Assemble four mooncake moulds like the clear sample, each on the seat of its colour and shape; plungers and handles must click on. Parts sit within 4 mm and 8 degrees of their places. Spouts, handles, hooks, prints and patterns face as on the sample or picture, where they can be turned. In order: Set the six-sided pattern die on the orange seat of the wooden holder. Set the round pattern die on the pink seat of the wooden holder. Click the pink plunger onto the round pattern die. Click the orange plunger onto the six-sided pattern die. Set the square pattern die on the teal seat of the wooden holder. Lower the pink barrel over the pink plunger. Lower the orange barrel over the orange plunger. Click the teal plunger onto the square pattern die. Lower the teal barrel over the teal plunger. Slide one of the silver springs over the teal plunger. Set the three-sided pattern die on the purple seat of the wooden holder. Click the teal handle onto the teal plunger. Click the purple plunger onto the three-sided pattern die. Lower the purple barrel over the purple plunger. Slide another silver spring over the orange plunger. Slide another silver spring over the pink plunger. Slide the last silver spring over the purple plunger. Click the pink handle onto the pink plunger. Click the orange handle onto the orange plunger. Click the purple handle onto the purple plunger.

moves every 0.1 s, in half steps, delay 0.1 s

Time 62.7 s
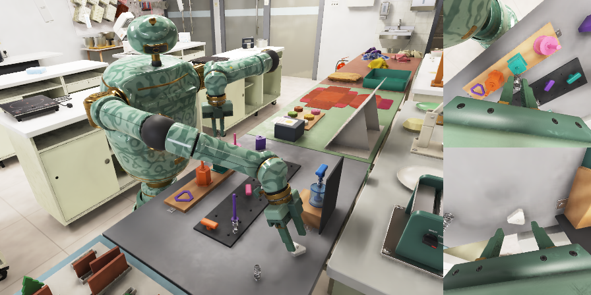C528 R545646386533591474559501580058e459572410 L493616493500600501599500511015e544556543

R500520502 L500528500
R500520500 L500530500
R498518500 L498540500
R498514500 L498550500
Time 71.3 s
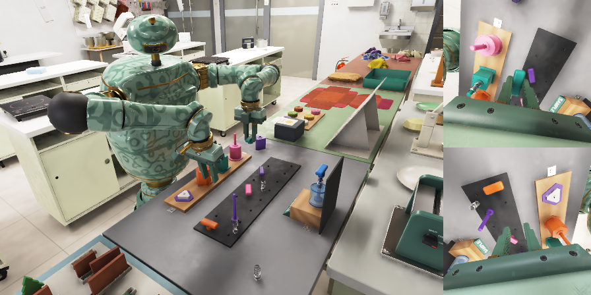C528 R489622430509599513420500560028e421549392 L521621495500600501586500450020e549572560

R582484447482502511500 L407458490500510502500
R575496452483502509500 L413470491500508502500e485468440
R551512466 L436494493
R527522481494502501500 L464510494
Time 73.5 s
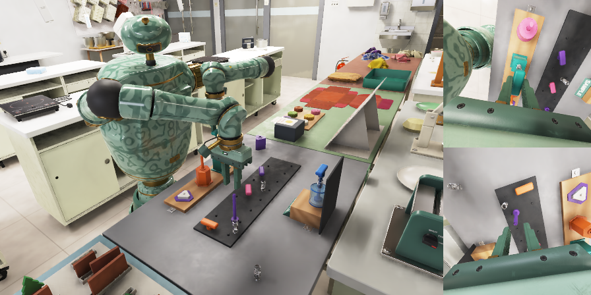C528 R503620417500600498422501562028e436548403 L492613493500600501582500443020e542563545

hold
hold
hold
hold
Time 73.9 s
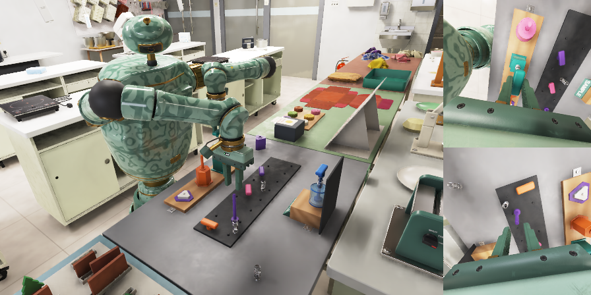C528 R504621417500600499422501562028e436548403 L493613493500600501582501443020e542563545

L502508500
L502514502
L502518502
L502516502
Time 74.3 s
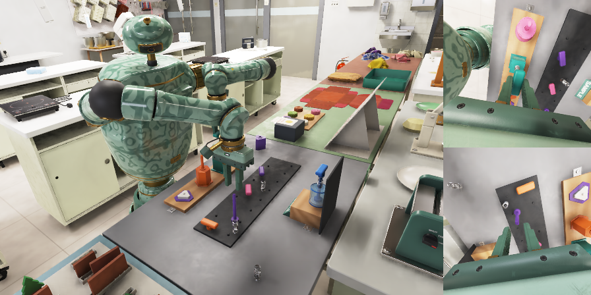C528 R504621417500600499422501562028e436548403 L493615493500600501582501443020e542564546

L500510500
hold
hold
hold
R500522500 L498512502502502498500
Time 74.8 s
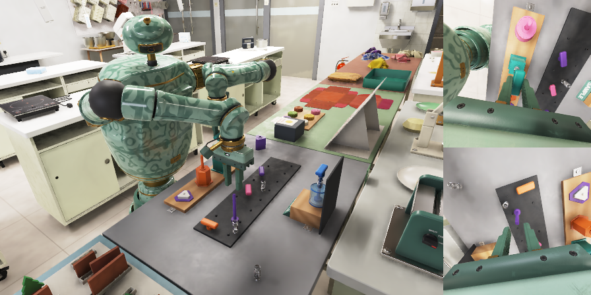C528 R504621417499600499422501562028e436548403 L493617493500600501582501443020e542566546

R500546500 L496524503
R500564500 L496528501
R500566500 L498524500
R498560500 L500524500
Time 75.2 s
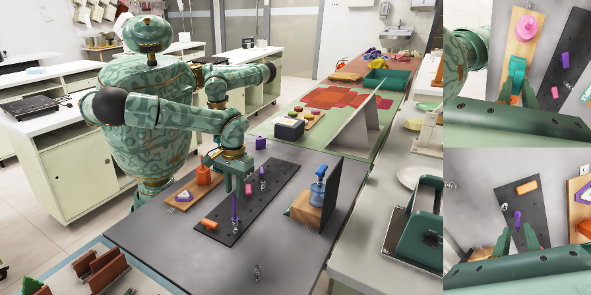C528 R504629417499600499422500562028e438552403 L493621493501600502582500442020e542568545

R498548500 L500526500
R500534500 L500526500
R500520500 L500532502
R502510500 L500534502
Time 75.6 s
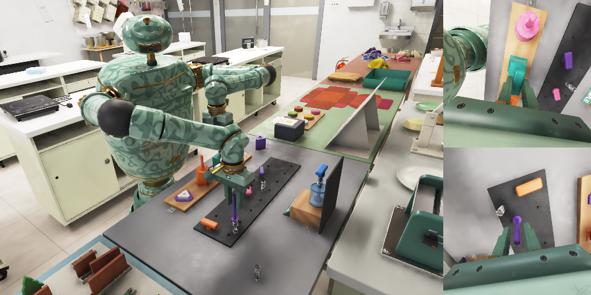C528 R504639417499600499422500562028e439559402 L493624493501600501582500442020e542571545

L500532502
L500518502502500500500
L500504502e500506498
L500500502
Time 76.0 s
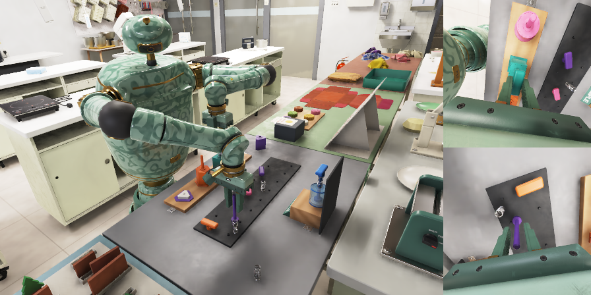C528 R504641417500600499422501562028e440559402 L493624493501600501582500442020e542571545

hold
hold
hold
R500500500500500500472 L500500502502500500514
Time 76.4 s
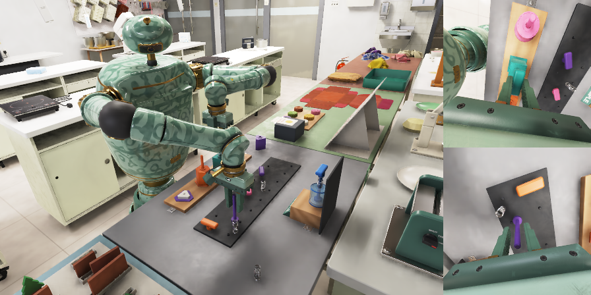C528 R504641417500600499422501562028e440559402 L493624493501600501582500442020e542571545

hold
hold
hold
R498498500 L498496500
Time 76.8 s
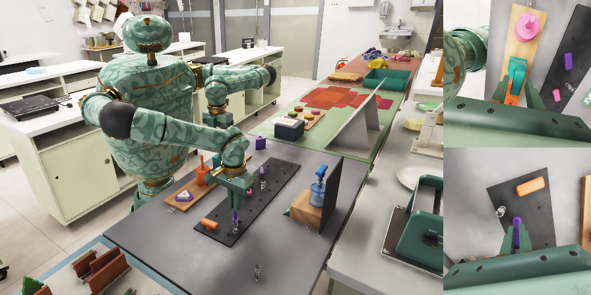C528 R504641417500600499422500562009e440559402 L493624493501600502582501442034e542571545

R498488500 L500484500
R496478503 L503470504500500500531
R489468508 L516462520500496500500
R477464516e483470497 L533462539500492500500
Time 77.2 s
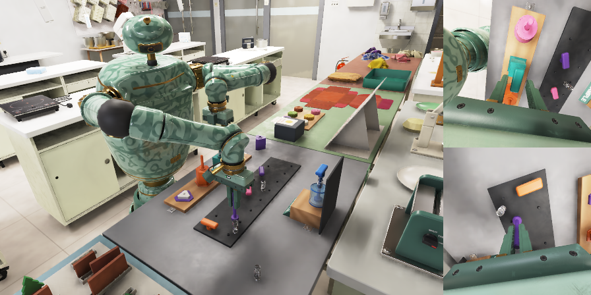C528 R504638417500600499422501562009e439558402 L494620494501600502582501442054e542568545

R459462530e473460495 L553474558498488500500
R444464541e464458492 L563492570498484500500
R435468546 L568508575500480500500
R431474547 L568516575502478500500
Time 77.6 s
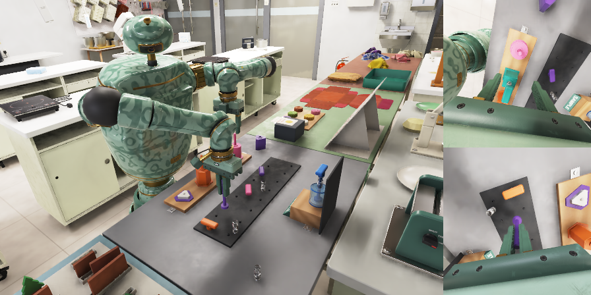C528 R495630423500600498422501562009e433550400 L505616506500600501587500451065e545566563

R429480547 L568522575502478500500
R431482547 L566526575500478500500
R430486549 L568530575500476498500
R428488552 L568534575502476498500
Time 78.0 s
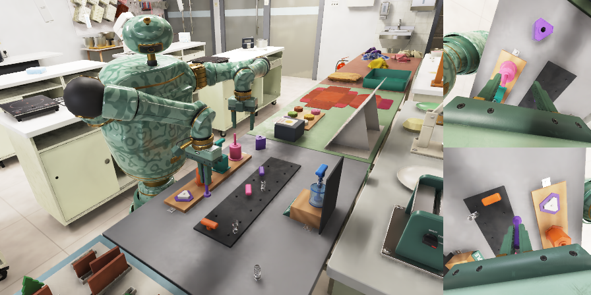C528 R481626433500600498422501562009e425544399 L519621522499600501594501465065e542570587

R430494549502500502500 L563538570502478500500
R429502547e482484503 L563544568500478500500
R439512544 L558548563500480498500
R448520538 L551552556500484498500
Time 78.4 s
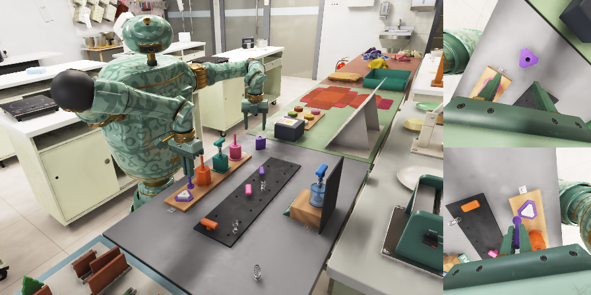C528 R466626443500600499422501562009e420540399 L533630536499600501598501481065e533575606

R469524522 L533544535500490500500
R485522509 L517534517
R494512503 L505518505
hold
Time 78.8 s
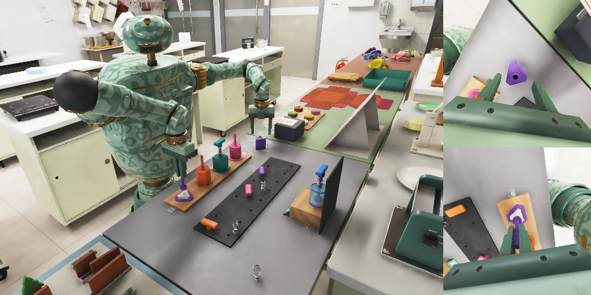C528 R461630447500600499422500562009e421541399 L539638543499600501599501487065e528577614

hold
hold
R500512500 L500510500
R500524500 L498522500
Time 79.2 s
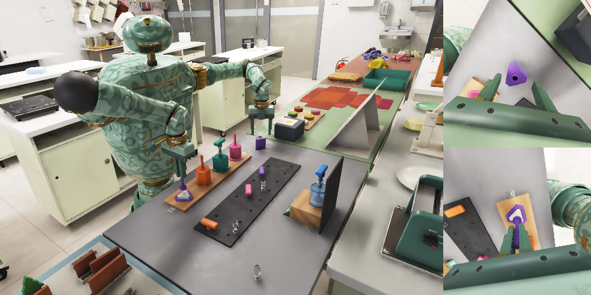C528 R461631448500600499422500562009e421541399 L538639543499600501599501487065e528577614

R500526500 L498530500
R500520500 L500530500
R498520500 L500528500
R498524500 L498524500
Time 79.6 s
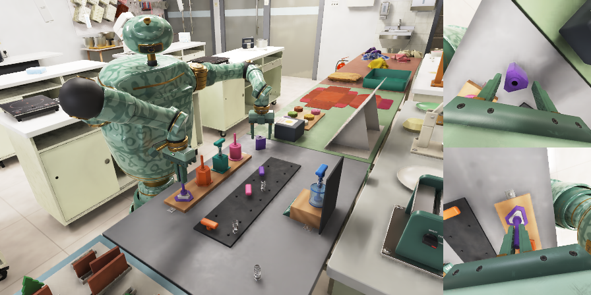C528 R461636447500600499422500562009e423544398 L538645543499600501599501487065e528579613

R498526500 L500516500502500498500
R500534500 L500510498
L502504498
R500532498
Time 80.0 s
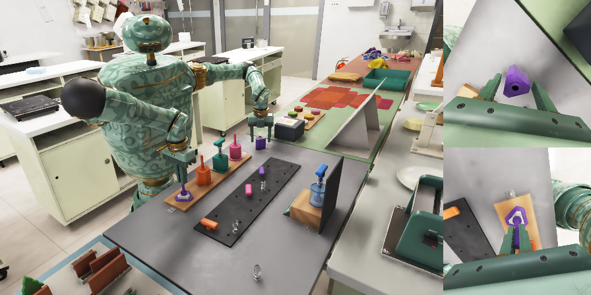C528 R461636448500600498422501562009e424545398 L538648543500600502599500487065e529580612

R500518498
R498504498
R498502500
R498500500
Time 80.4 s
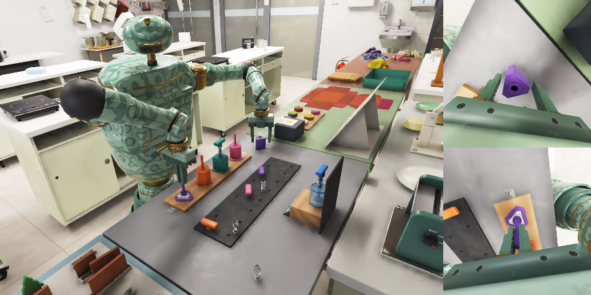C528 R461636447500600499422500562009e423545398 L538648543500600502599500487065e529580613

hold
hold
R500500500500500500514 L498500500500500500474
hold
hold
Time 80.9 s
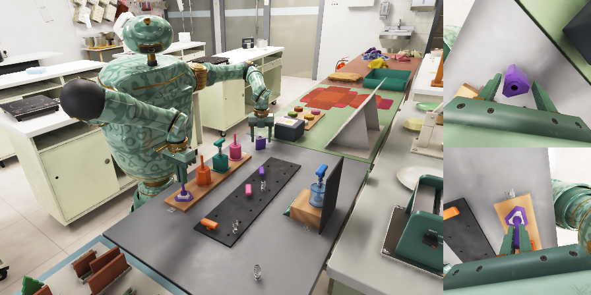C528 R461636447500600499422500562017e423545398 L538648543500600502599500487054e529580613

hold
R500498500 L500496500
R500484500 L500482500500500500492
R500464500 L498462498
R500434498 L493432493
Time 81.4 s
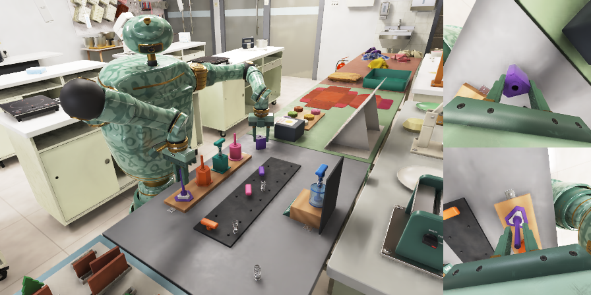C528 R461635447500600499422500562023e423544398 L538647543500600502599500487046e529580613

R504412491500498500512 L485410484
R517408472498494502500 L474402470500502500500
R532420454496488503500 L464408456500506502500
R547438433496478503500 L455418441500508502500
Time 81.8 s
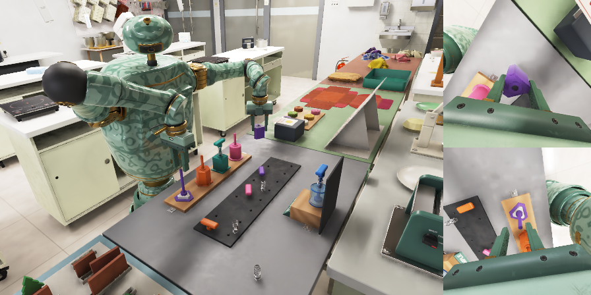C528 R462619445500600499421501561035e415536400 L536630539500600501599500487046e530576611

R554458417495470505500 L447428432500510500500
R559478410493466505500 L440440425500512500500
R561492410491464504500 L437448422500514502500
R559504412490464502500e528524495 L435458420500514502500
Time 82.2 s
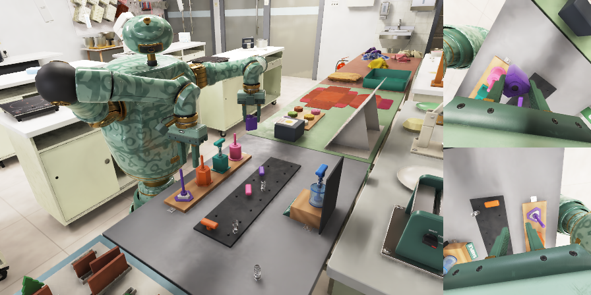C528 R473609429497600495410499544035e413537399 L525615526501600501598500480046e539569596

R557510412488464502500 L432464417498514500500
R557516412488464502500 L430470415498512500500
R558520414490464500500 L430474415498512502500
R556524417490462500500 L429480413498514502500
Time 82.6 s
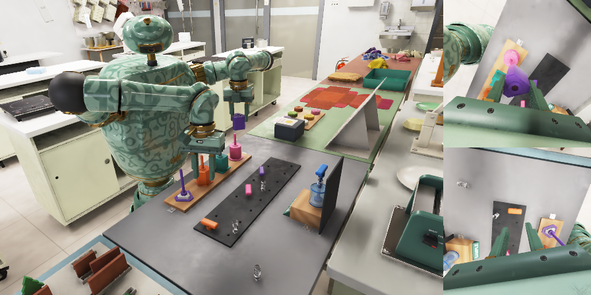C528 R485611411496599488402499520035e419542398 L512607509501600501596500471046e544561572

R555528419489462498500 L429486413498514500500
R555532421489464498500 L429490411498514500500
R555536421489464498500 L429492413498514500500e472494389
R557542421487464496500 L429496413498514502500e462498391
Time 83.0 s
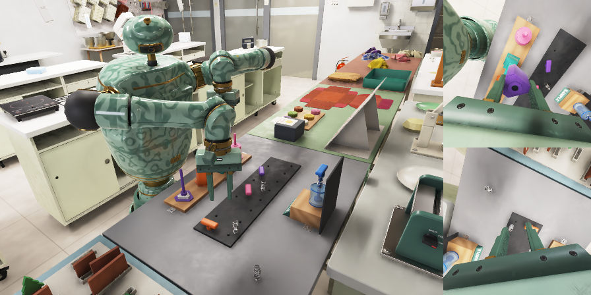C528 R497616394500598482400499494035e426552396 L498604491501600502592500461046e541554547

R557546421489464496500 L429500413498514502500e457502398
R555552423489464496500 L429504413498512500500e449510399
R554560427489466496500 L429506413498512500500e445512406
R548568437491468494500 L429512413498512500500e437516410
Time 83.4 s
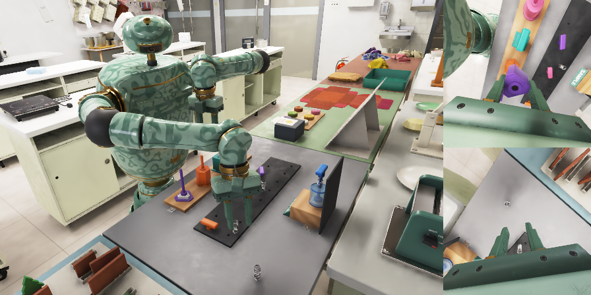C528 R508625378506597477405498468035e434563398 L483604473501600502588500452046e531554525

R539572448491474496500 L431516413498512500500
R525560467493484497500 L434524418496512501500
R511544484 L440530425496510501500
R503522495 L458532449498506500500
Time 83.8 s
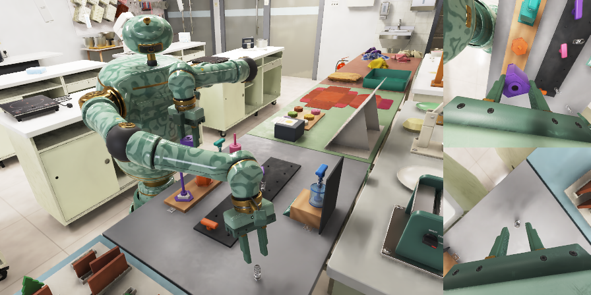C528 R516638367512596474412498452035e441574401 L469607455501600502584500445046e517557507

L476526470
R502500502500500498500 L492516487
hold
hold
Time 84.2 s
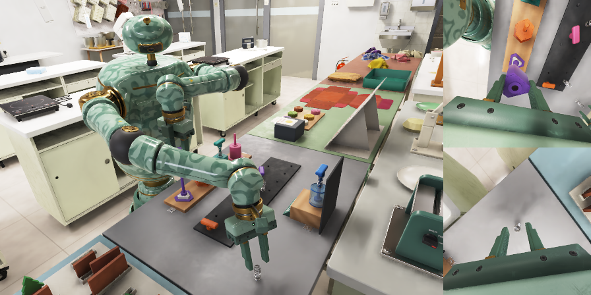C528 R517641366513596474413498451035e442576402 L463612448501600501582500443046e510562501

hold
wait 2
L502498502
hold
hold
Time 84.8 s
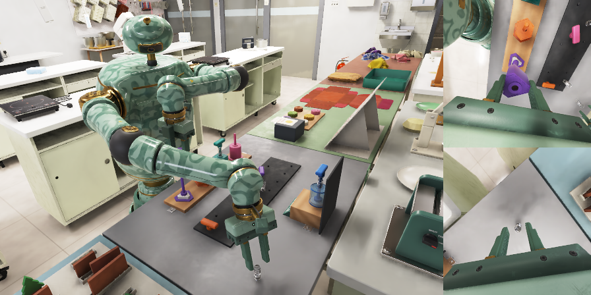C528 R517641366513596474413499451035e442576402 L463613448501600501582500443046e511562501

hold
R498508502 L498524500500502500500
R501518504 L498548502
R500528502 L498566502e506554497
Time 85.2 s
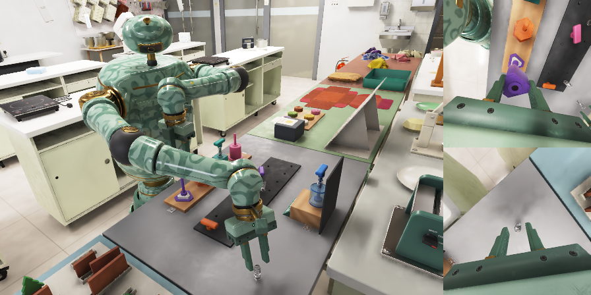C528 R517643366513596474413499451035e442577402 L463616448501600501582500442046e511563501

R500528500 L500568500e504558499
R498526500 L500560500
R500518502 L498544500
R498512502 L498544502
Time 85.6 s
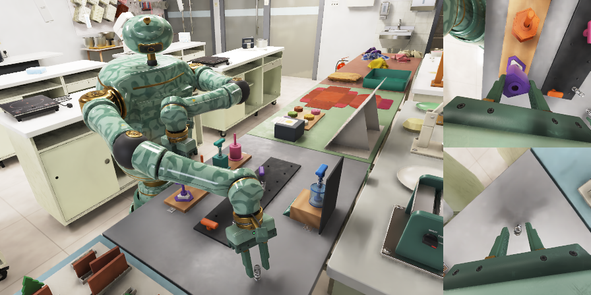C528 R517648366513596474413499451035e443580403 L463629448501600501582500442046e511574501

R500508500 L500550502
L500550502
L498540500
L498528500
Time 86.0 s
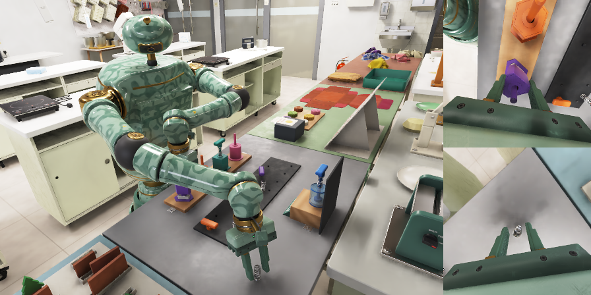C528 R517650366513596474413499451035e443581403 L463639448501600501582500442046e511581501

L500518502
L500512502
L498508500
L498504500
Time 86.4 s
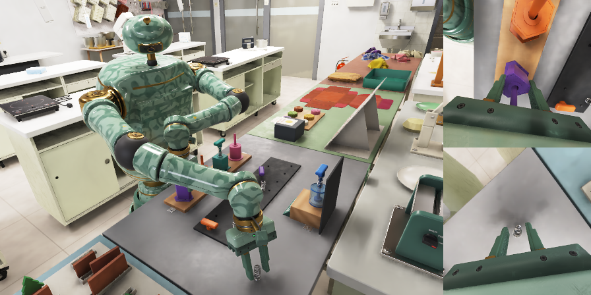C528 R517650366513596474413499451035e443581403 L463643448501600501582500442046e511584501

hold
hold
R498498502498500500475 L500500500500500500514
hold
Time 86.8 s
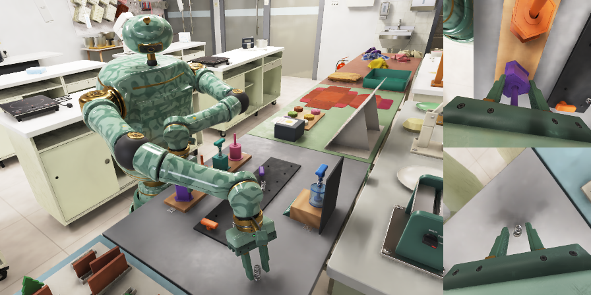C528 R517650366513596474413499451035e443581403 L463643448501600501581500442046e511584501

hold
hold
L500490502
L500472502
L498444500
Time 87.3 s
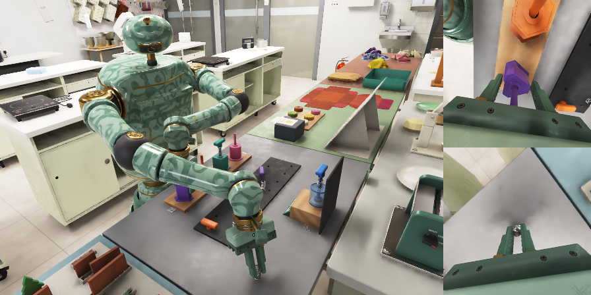C528 R517650366513595473413498451015e443581403 L463643448501600501581500442060e511584501

L498414500e504444497
L511400504e509436503
L534404506
R500492500 L563422509500500500475
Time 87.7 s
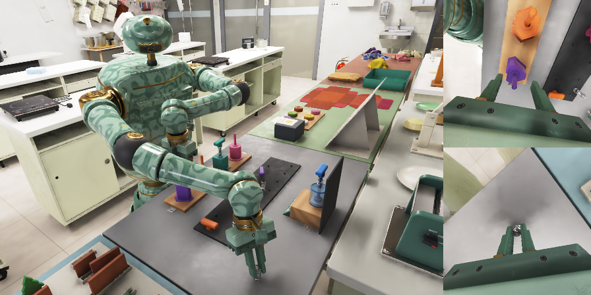C528 R517650366513595473413498451015e443581403 L464628448501600501582500442060e512574501

R500478502 L587450511500502500500
R495464517e483468487 L606472513
R483454544e467454475 L610492515500502500500
R472452568e454452472 L611506517500502500500
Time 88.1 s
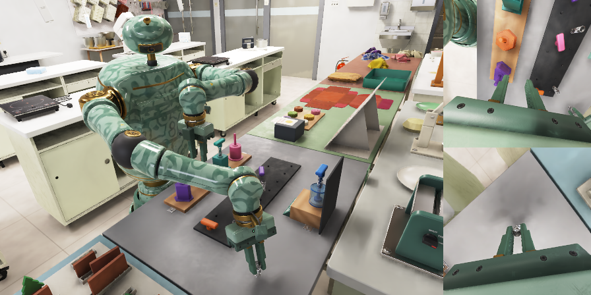C528 R517646367513595473413498451015e441578402 L481616450501600500581500441035e521567509

R465452586e453450476 L608516515500504500500
R460454595e462450482 L608524515
R459456601502500502500e470452489 L608532513502502498500
R460458603 L604542514502502498500
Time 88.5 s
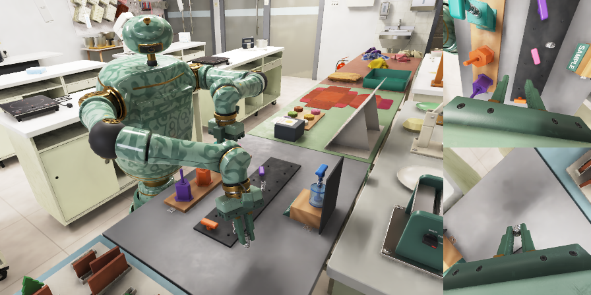C528 R510637383514595472413499451015e432568396 L504619453500600501580500440035e531572519

R459460601 L598552513500504500500
R459462601 L588562513
R461462600 L575572511
R460464603 L552570507500502498500
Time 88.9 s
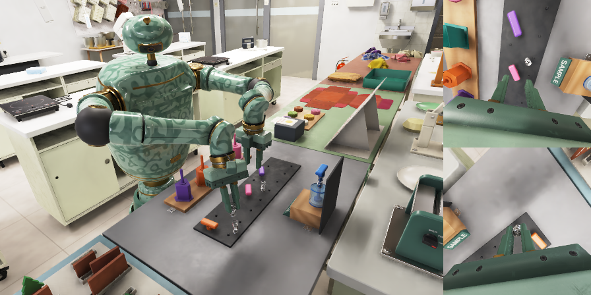C528 R502628404514595473413499451015e428559396 L524630456499600502578502438035e534582526

R458466603 L527556503
R459466601e515448526 L508532501
R460468603e524444534
R458468607 L498502500
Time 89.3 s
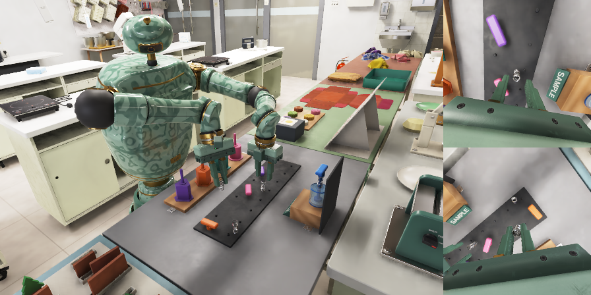C528 R494621425514595473413499451015e430549399 L532641457500600502578501437035e534590528

R458470605
R458474605
R458476605
R458482605
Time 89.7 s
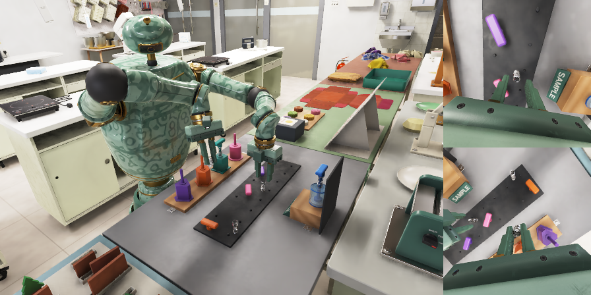C528 R486615446515595473413499451015e436538408 L532642457500600502578501437035e534590528

R460488603
R465500586
R478512557
R489514530
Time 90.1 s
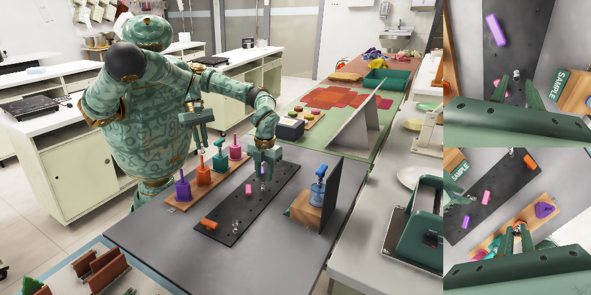C528 R479613466514595472413499452015e444529421 L532642457500600502578501437035e534590528

R494508513
hold
hold
R500500500
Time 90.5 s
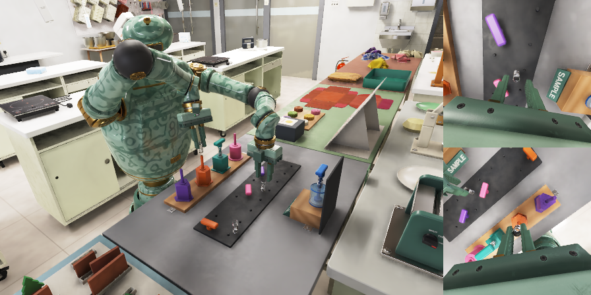C528 R477615469514595473413499451015e447529424 L532642457500600502578501437035e534590528

R500506500 L500504500
R500516500 L498514500
R498524500 L498522498
R498528500 L498526500
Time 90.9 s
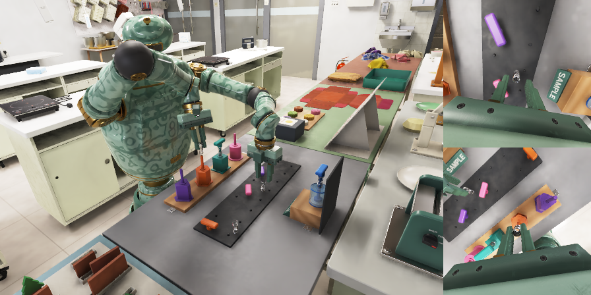C528 R477616469514595473413499452015e447530424 L532643457500600502578501437035e534591528

R498534500 L500524500
R498546500 L498522500e494522501
R500550500 L498514500
R500542500 L498510500
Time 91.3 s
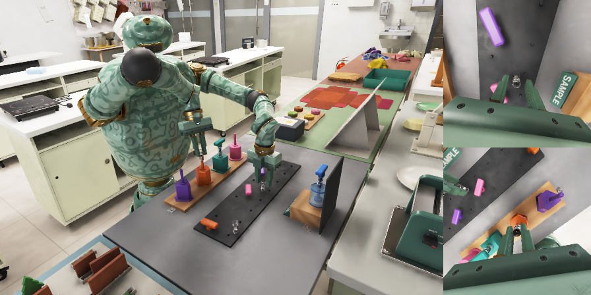C528 R477624469514595473413499452015e451535425 L531648457500600502578501437035e533594528

R498528500 L500504500
R498516500
R498508500
hold
